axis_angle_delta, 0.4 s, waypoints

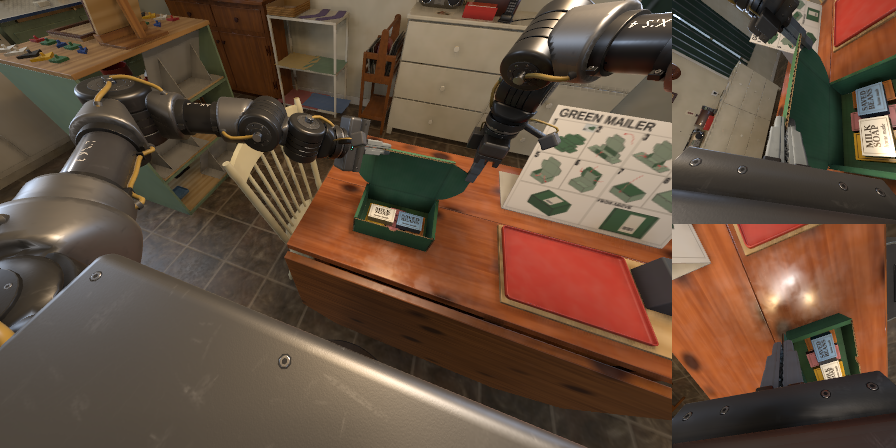R 630 -147 932, -1 -2 -100, -99 12 0, 2. L 597 75 977, 61 -71 -35, -50 -1 -86, 2. Base. Head 20 55. Camera 118 25 1316, 54 20 -81, 34 -94 0

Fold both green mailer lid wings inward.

right position: 0.1 0.0 0.0; rotation: 0.13 0.96 0.26 1.0; gripper: 0.0
left position: -0.5 -0.1 -1.7; rotation: 0.00 -1.00 -0.02 23.5; gripper: 0.0
base: 0.0 0.0 0.0
